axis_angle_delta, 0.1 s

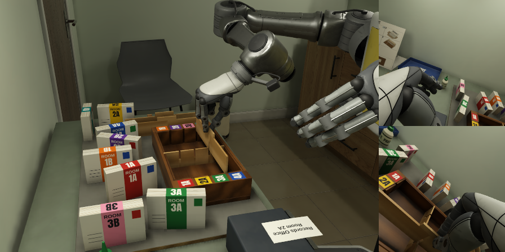R 548 15 119, 14 -16 -98, 97 23 10, 0, tips 17 42 134, 18 55 136, 7 48 68, -11 46 60. L 392 324 290, 45 -59 -67, -73 -68 10, 104, tips 9 10 133, 25 -112 135, 6 -113 135, -11 -113 131. Base. Camera 598 803 484, 0 -91 -42, -100 0 0

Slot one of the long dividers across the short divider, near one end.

right position: 0.1 0.1 -0.8; rotation: -0.71 0.71 0.00 0.8; thumb: 0.3 2.9 -1.4; index: 0.6 -3.0 -1.6; middle: 0.0 -0.1 0.0; ring: 0.0 0.0 0.0
left position: 0.0 0.0 0.0; thumb: 0.0 0.0 0.0; index: 0.0 0.0 0.0; middle: 0.0 0.0 0.0
base: 0.0 0.0 0.0
